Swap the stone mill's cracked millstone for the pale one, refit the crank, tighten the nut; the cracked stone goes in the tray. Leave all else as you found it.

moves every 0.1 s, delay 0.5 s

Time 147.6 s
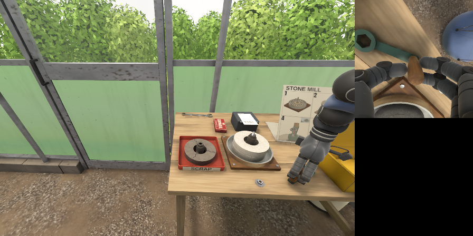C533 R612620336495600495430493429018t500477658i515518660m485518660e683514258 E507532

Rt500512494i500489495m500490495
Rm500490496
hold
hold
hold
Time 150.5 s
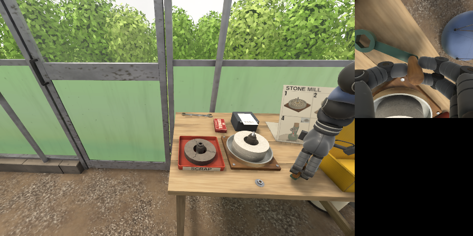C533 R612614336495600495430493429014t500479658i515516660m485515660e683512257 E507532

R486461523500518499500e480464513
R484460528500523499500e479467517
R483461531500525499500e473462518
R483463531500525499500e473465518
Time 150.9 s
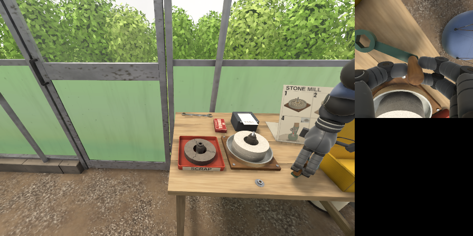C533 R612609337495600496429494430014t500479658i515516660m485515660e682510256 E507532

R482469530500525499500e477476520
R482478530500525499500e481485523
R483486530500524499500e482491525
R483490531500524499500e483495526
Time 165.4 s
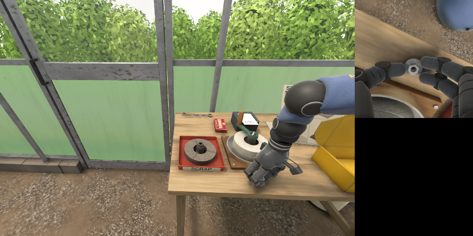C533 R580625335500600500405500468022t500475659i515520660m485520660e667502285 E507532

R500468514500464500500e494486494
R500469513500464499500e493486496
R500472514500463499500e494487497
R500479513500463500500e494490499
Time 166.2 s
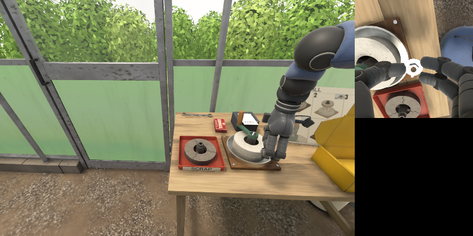C533 R581596346500600500471500404022t500475659i515520660m485520660e662486278 E507532

R500498513501464500500e495498506
R500499513501464500500e495498506
R500499513501464500500e495498506
R500500513500463500500e494499507
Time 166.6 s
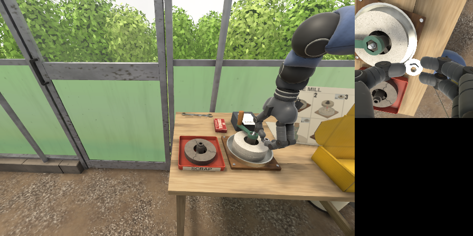C533 R581590352500600500526500403022t500475659i515520660m485520660e659481278 E507532

R500500513500463500500e494499507
R500500513501464500500e494498506
R500501513501464500500e494498507
R501502513500463500500e494498507
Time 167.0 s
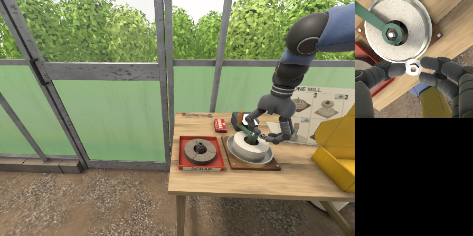C533 R582591358500600500573500431022t500475659i515520660m485520660e656480280 E507532

R500502513500464500500e493498508
R500502513501464500500e493498507
R500502513501465500500
R500502512500466500500
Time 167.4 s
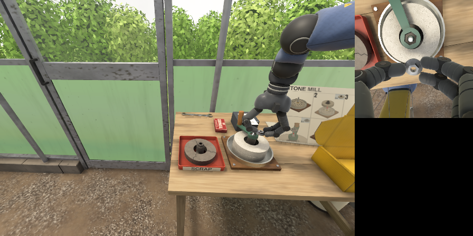C533 R582591364500600500598500480022t500475659i515520660m485520660e653477283 E507532

R500503510500470500500
R500507508501478500500e501509509
R500509505501485500500e508518510
R500506502500492500500e507515508
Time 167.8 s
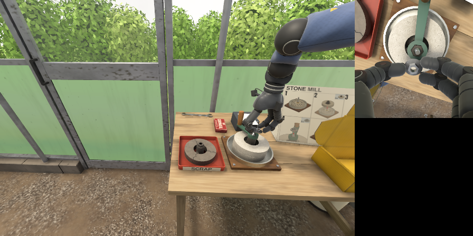C533 R583593370500600500594500534022t500475659i515520660m485520660e649476287 E507532

R499501500
hold
hold
hold
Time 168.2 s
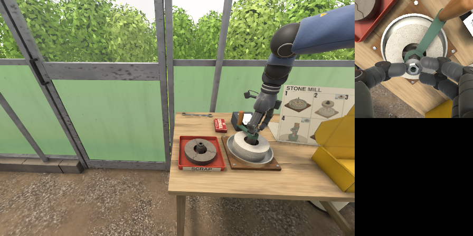C533 R584596375500600500574500568022t500475659i515520660m485520660e647476290 E507532

hold
R499500499
R498500499
R497501499
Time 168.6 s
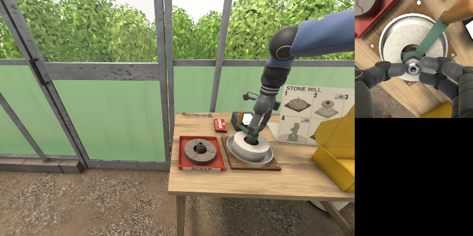C533 R584597375500600500571500571022t500475659i515520660m485520660e649479292 E507532

R498502499
R499503499
R499503499
R499503499
R499503499
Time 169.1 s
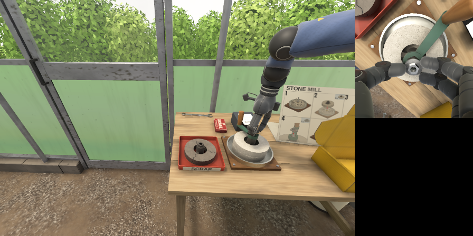C533 R583598375500600500571500571022t500475659i515520660m485520660e649480292 E507532

R499503499
R499502499
R499498499i500497499
Rt500503499
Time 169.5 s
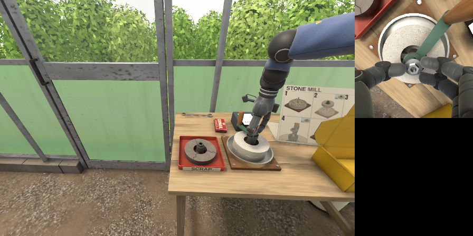C533 R583600375500600500571500571022t500475659i515520660m485520660e649480293 E507532

hold
hold
hold
hold
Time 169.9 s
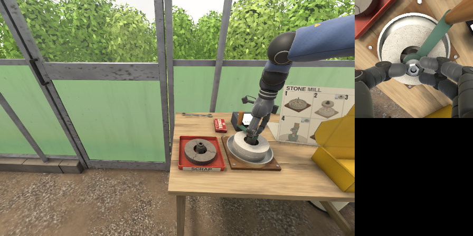C533 R583601375500600500571500571020t500476658i515518660m485519660e649481293 E507532

R499497499500507499500
R499497499500516499500m500499500
R500498499500529500500
R500499499500542500500e506509501
R500499498500548499500
R500498499500548499500
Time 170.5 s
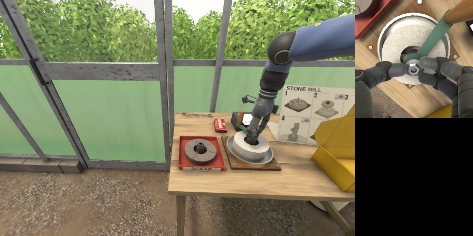C533 R583600375500600500572500570020t500476658i515518660m485519659e649481293 E507532

R500498499501548500500e506510502
R500499498501549500500
R499499498500549499500
R499499499500549499500e504509503
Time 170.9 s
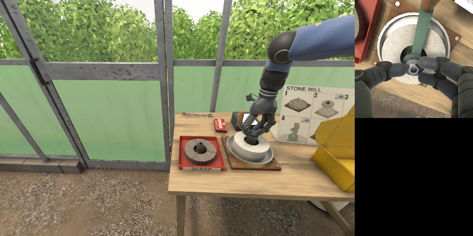C533 R583600375500600500596500527019t500476658i515518659m485519659e650483294 E507532

R499499499500549500500
R499499498500548500500e505509501
R499499498500548500500
R499498498500548499500
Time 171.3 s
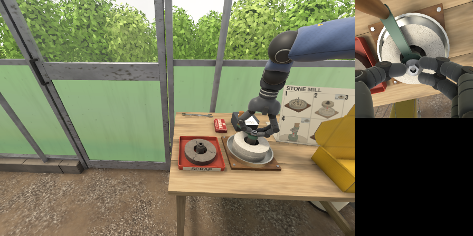C533 R584600375500600500590500455019t500476659i515517659m485518659e653487294 E507532

R499498498500549499500e504507502
R499499498500549499500
R498499498500549499500e504508502
R498499499500548500500
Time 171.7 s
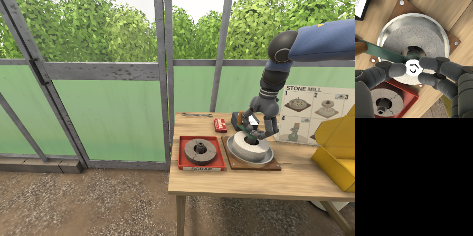C533 R583600375500600500536500407019t500476659i515517659m485518659e654490295 E507532

R498498499501546500500e504508501
R499498499501546499500
R498499499500546500500e502506502
R498499499500547500500
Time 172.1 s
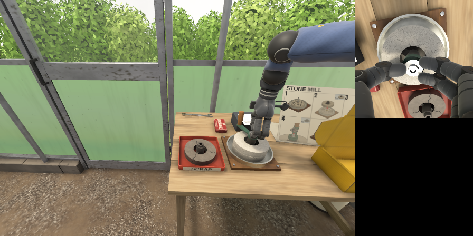C533 R584600374500600500464500407019t500476659i515517659m485518659e656493296 E507532

R498498499500545500500e498496499
R498497499500544500500e496491498
R498497499500545499500
R498497499500548500500t500504499i500497499m500497499e503506501
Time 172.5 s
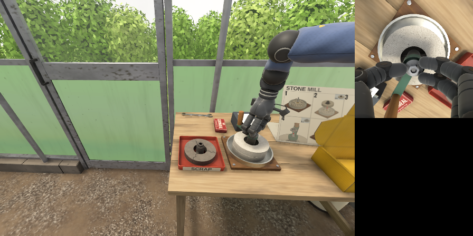C533 R583600374500600500412500453019t500477658i515517659m485519660e657496297 E507532

R499498500501548500500
R499498500501548500500e502507502
R499498500500548500500
R499498500500547500500e498494498
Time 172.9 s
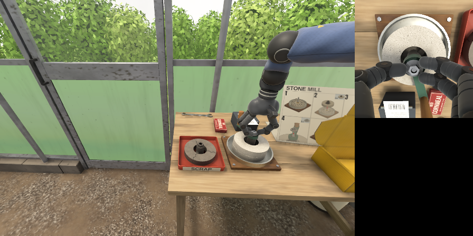C533 R583601374500600500401500511019t500477658i515518660m485519660e656495296 E507532

R499498500500546500500e496490497
R499498500500547499500
R500498500501548499500e503506501
R500498499501535500500
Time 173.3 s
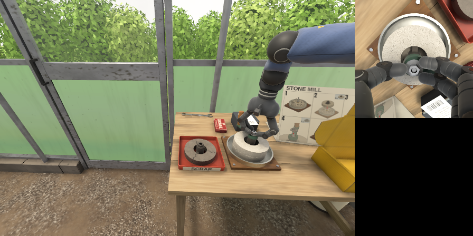C533 R583601375500600500439500580019t500477659i515518660m485519660e657497297 E507532

R500498499500515500500
hold
hold
R500496499501498500500t500502499i500498499m500498499e500496497
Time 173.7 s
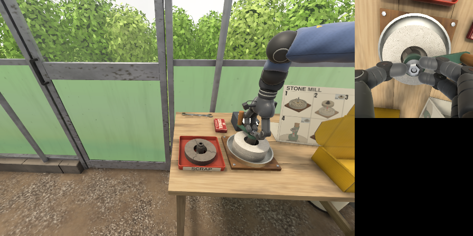C533 R583601375500600500506500600019t500477659i515517660m485519660e656495297 E507532

R500494498501495500500t500501500i500499500m500499500e497489495
R501494498500488500500t500499500i500501500m500501500e495485494
R500494498500478500500t500497500i500502500m500503500e495488495
R500495499500466500500t500496499i500503499m500504499e497492497
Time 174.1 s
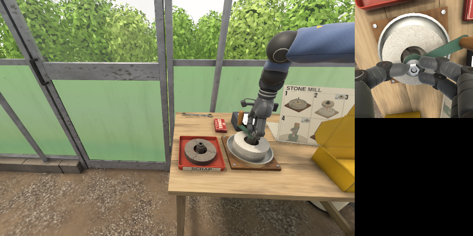C533 R583601375500600500529500596019t500477659i515517660m485519660e656496297 E507532

R499495499501457500500i500503499m500504499e498494498
R498496499501453500500t500499500i500501498e498494498
R499497499500452500500i500500498e498495498
R500499499500452500500t500501500i500502500
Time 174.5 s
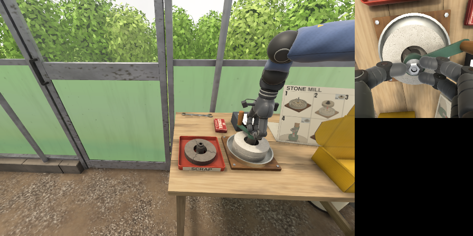C533 R583600374500600500520500598019t500477660i515518661m485519661e655492295 E507532

R500499499500452500500i500502500e498496498
R500499499500453500500
R500498499500455500500t500501500
R500499499500456500500
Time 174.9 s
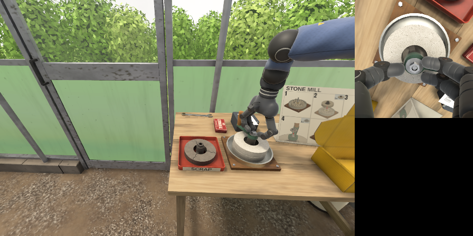C533 R583600374500600500461500592027t500473659i515522661m485523661e653488294 E507532

R500499500500455500500
R499499500500453500500
R499498500500452500500e495494500
R499498501500453500500
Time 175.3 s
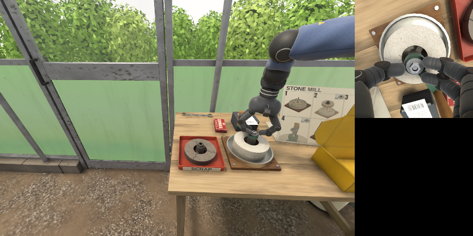C533 R584599374500600500407500536027t500474659i515524660m485524661e652486293 E507532

R498498501500452500500e494492500
R498499499500453500500
R498498499500452500500
R498498500500452500500e494492500
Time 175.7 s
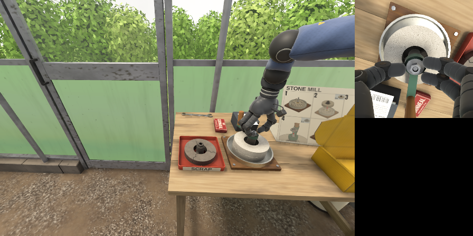C533 R584600375499600500405499468027t500475659i515524660m485524661e652485293 E507532

R498498500500452500500
R497498499500452500500e493491499
R498499499500452500500
R498498499500452500500e494492498
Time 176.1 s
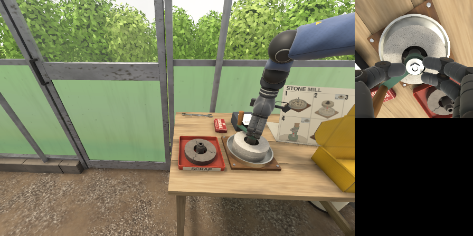C533 R584600375500600500450500413027t500475659i515524660m485524661e649481293 E507532

R498499498500453500500
R498498498500452500500e493492498
R498498498500453501500
R498498498500453501500e493491498
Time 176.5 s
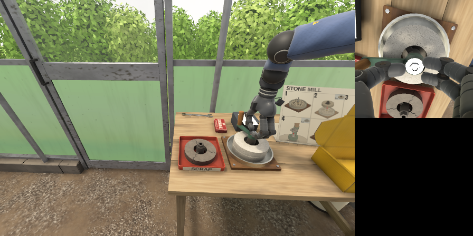C533 R583600375500600499512499401027t500475659i515524660m485524661e646476292 E507532

R499500498500452500500
R498499498500461500500
R499499498500480500500
R500498499
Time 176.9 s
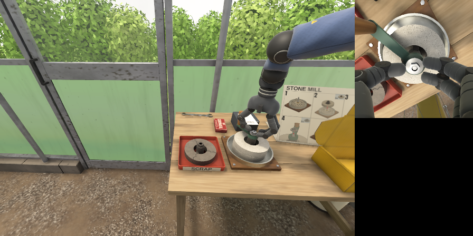C533 R583599375500600500580500440027t500475659i515524660m485524661e642472291 E507532

hold
hold
Rt500505500i500495500m500494500
hold
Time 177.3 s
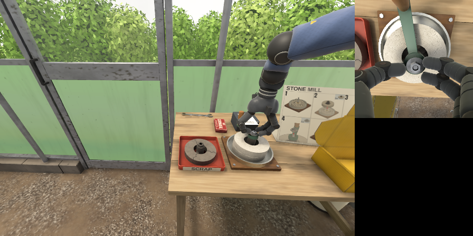C533 R583600375500600500600500498027t500475659i515524660m485524661e639468290 E507532

Ri500495500
Rt500503500i500495500m500494500
Rt500503500i500495500m500494500
Rt500503500i500495500m500494500
Rt500504500i500495500m500494500
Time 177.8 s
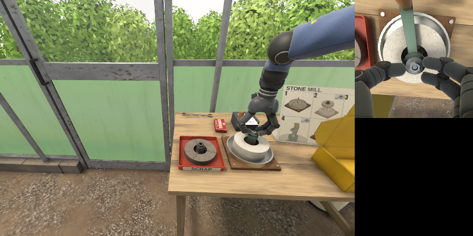C533 R583600375500600500600500499025t500476659i515523660m485523661e639468290 E507532

Rt500504500i500495500m500494500
Rt500504500i500495500m500494500
Rt500499499i500494499m500496499
Rt500501499i500498499m500499499
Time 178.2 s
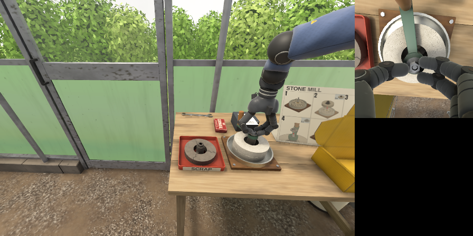C533 R583600375500600500600500499013t500481659i515516660m485516661e639468290 E507532

Rt500503498i500497498m500498498
R498499499500509500500t500504498e506509503
R498498500500528500500t500504498i500497498m500498499
R499498500500543500500i500496498
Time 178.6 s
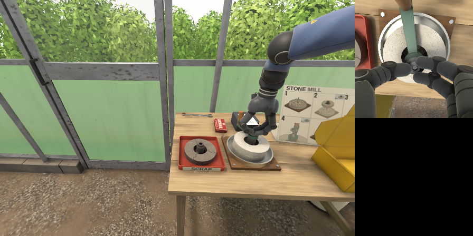C533 R583599375500600500600500499004t500484660i515512661m485509661e639468290 E507532

R499498500500548499500
R500499500500548499500t500504498m500497499e508512505
R500499500501548499500
R500499500501549500500t500505497i500495497m500497498e508512503
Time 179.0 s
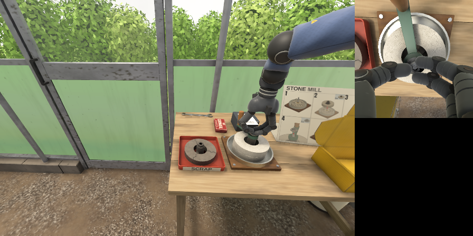C533 R583599375500600500599500488002t500485658i515512661m485508660e640469290 E507532

R500499500500549500500
R501499500500548500500t500506497m500496498
R501499500500548499500e507511503
R501499499500549499500
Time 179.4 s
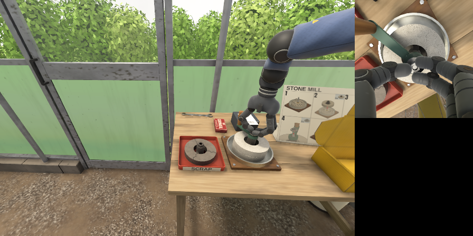C533 R583599375500600500567500426002t500485659i515511661m485507660e644474292 E507532

R501499499500549500500e507510502
R501499498500548500500
R501499498500548499500
R501499498500548499500t500507496i500494497m500495498e507510501
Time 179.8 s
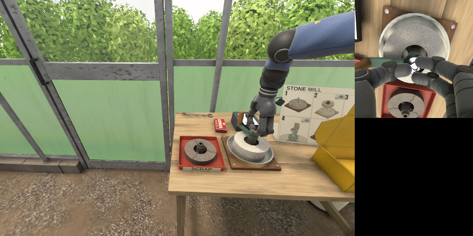C533 R583599375499600500500500400001t500485659i515511661m485507659e648479293 E507532

R501499497501548500500
R501499497500548500500e506509500
R500499497500548500500
R500499497500548499500e505509502
